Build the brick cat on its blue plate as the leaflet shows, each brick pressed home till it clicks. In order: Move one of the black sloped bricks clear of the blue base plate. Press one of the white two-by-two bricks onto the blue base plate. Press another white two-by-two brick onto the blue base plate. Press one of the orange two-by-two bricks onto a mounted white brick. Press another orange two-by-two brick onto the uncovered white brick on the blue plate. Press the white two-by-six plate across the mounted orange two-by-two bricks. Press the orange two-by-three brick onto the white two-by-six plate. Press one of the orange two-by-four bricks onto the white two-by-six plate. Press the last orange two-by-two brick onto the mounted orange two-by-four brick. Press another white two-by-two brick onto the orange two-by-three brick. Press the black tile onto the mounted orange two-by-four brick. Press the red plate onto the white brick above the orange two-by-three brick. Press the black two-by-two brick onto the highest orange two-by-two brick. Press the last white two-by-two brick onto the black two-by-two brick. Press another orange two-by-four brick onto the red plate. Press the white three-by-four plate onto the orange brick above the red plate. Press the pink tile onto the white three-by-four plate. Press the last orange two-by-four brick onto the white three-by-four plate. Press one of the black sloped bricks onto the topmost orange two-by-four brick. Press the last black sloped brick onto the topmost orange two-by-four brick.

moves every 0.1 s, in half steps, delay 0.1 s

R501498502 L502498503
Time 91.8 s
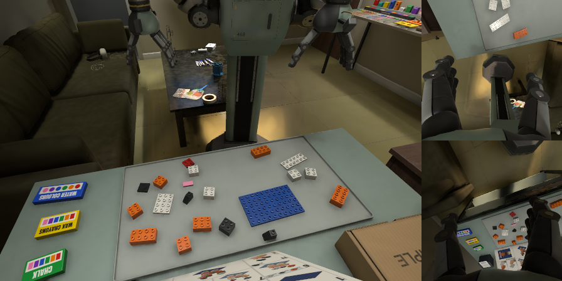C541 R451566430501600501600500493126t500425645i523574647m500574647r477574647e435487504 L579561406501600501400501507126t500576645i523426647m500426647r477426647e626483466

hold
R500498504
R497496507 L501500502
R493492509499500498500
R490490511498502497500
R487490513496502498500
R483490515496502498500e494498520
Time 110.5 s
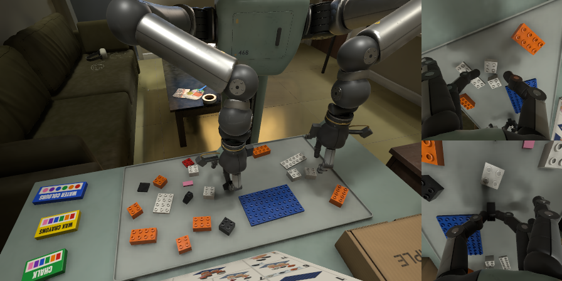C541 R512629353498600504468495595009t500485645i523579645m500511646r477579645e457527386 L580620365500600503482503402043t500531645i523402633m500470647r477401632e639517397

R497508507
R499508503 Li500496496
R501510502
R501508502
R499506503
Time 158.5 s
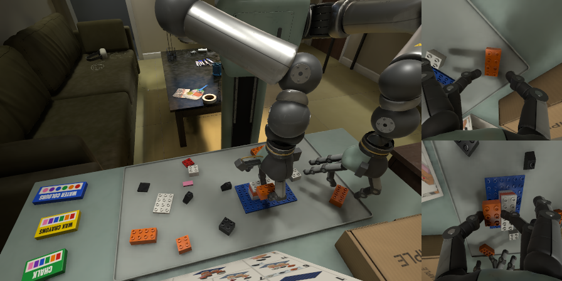C541 R536619338499600505474495596026t500478645i523580645m500522646r477584643e485522383 L591624343496600504578506437042t500535645i523398630m500475646r477399631e640528393

Lt500497500i500499499m500495501
hold
Lr500499499
Rt500517493i500501499m500474489r500506496
Rt500525488m500462480
Rt500526488i500499500m500461480 Li500498498
hold
Rm500461479r500504498
Ri500499501
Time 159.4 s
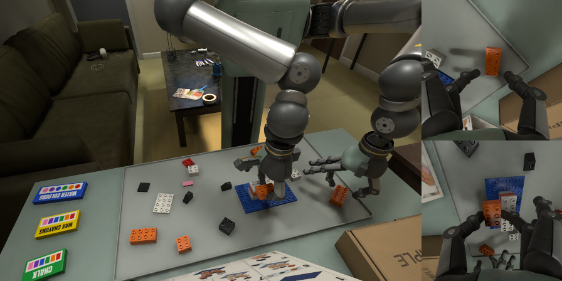C541 R536619338499600505474495596025t500479644i523579644m500522646r477585642e484522383 L590624343496600504578506437044t500532645i523399631m500471647r477398629e640528393

hold
hold
R497490507i500499500r500499500
R495484515498500501500
R491486531r500498501
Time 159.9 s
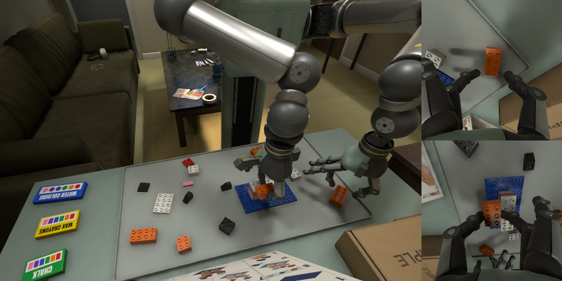C541 R536618338499600505474495596025t500479644i523578645m500521646r477588640e484521383 L590624343496600504578506437044t500532645i523399631m500471647r477398629e640528393

R486494543r500496502
R488504538r500495503
R492510526
R498508515
hold
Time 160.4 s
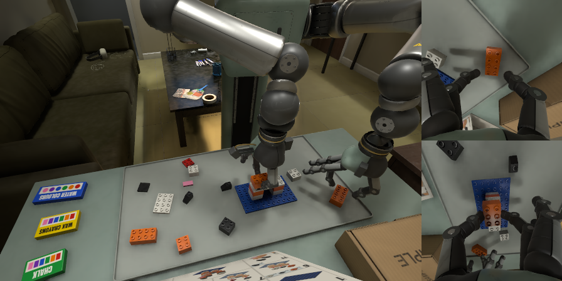C541 R534617346499600504474495596025t500479644i523578645m500521646r477584643e477520384 L590624343496600503578505437044t500532645i523399631m500471647r477398629e640528393

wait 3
R498498501
hold
hold
R498504501500502500500
R498508501501502502500
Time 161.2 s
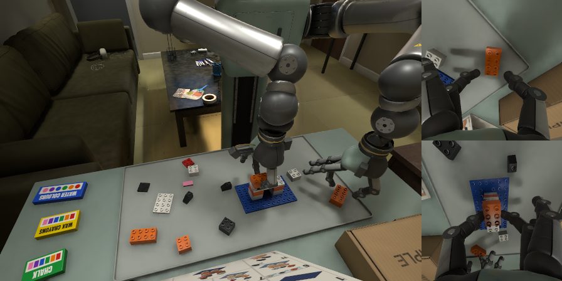C541 R533618347498600505474495597025t500479644i523578645m500521646r477582644e477520384 L590624343496600504578506437044t500532645i523399631m500471647r477398629e639528393

R499508503 L499498503
R499506503
R499506503
R499506503
R499508503
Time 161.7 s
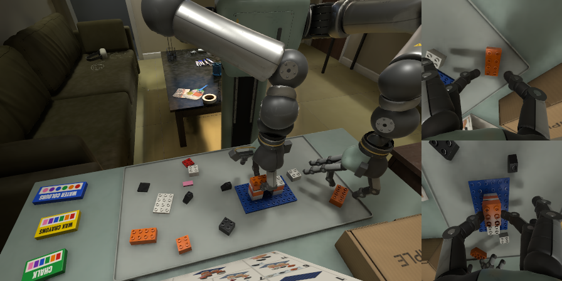C541 R533620347498600505475494597025t500479644i523578645m500522646r477582644e478521383 L590624343496600503578505437044t500532645i523399631m500471647r477398629e640528393

R499510503
R498512504
R498516504502500499500
R498518504
R498518504
R498516504
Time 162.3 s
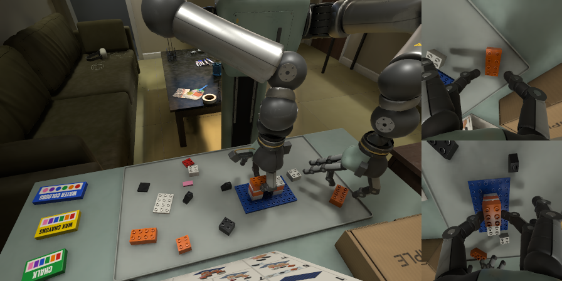C541 R533621346498600505475494597024t500479644i523578645m500522646r477582644e478522383 L590624343496600503578505437044t500532645i523399631m500471647r477398629e639528393

hold
hold
R498508504t500513495m500479492 L498506501
R499504503t500499500m500499500 L498516501
R498500501m500500501 L498526501499502498500
R498496501m500500501 L498532501t500498500i500498498m500502500
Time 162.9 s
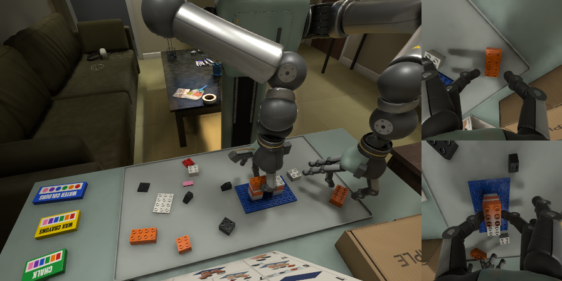C541 R533621346498600506475494597026t500479644i523578645m500523646r477582644e478522383 L590626343496600504578505437044t500532645i523399631m500471647r477398629e639529393

Rt500499500m500499500 L497528502500502500500t500495500m500505500
R499494503m500499499 L497520502
R499484503t500495500i500502499m500503499r500501499 Lt500495500i500498498m500505500
R499474503t500491500i500512494m500506499r500511493 L499500503t500495500m500505500
R499470503t500492501i500517491m500506500r500515490 Lt500495500m500505500
